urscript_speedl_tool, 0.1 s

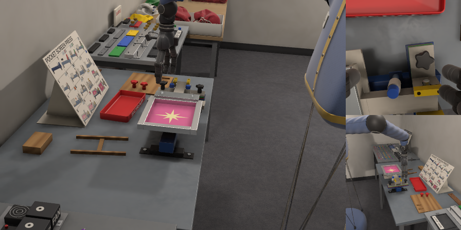R -2 632 1765, 0 100 -1, 31 1 95, 109, tips 0 -70 177, 15 61 178, -15 61 178. Base. Camera 801, 2 42 91, 100 -5 0

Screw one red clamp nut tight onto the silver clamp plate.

speedl(in_tool([0.189, 0.196, -0.004, -0.02, -0.01, 0.36]), a=5)
rq_move(104)
set_thumb([0.000, 0.031, -0.003])
set_index([0.000, -0.044, -0.003])
set_middle([0.000, -0.043, -0.003])
set_base([0.000, 0.000, 0.00])
